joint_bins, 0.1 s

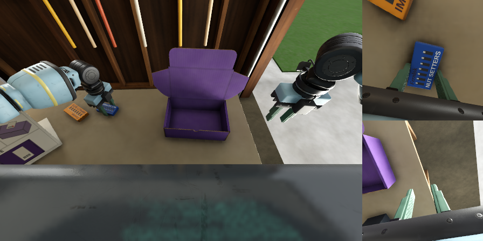R joints 106 68 -91 123 92 -89 59, 384 -309 1030, 0 3 -100, -8 -100 -3, 36. L joints 87 45 -88 75 80 -77 103, 545 344 874, 1 1 -100, 95 -31 0, 50. Torso joints 489. Base. Head 0 56. Camera 122 0 1400, 56 0 -83, 0 -100 0

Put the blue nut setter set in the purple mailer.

128 128 128 128 128 128 128 83 134 132 131 135 130 119 130 97 128 128 128 128 128 128
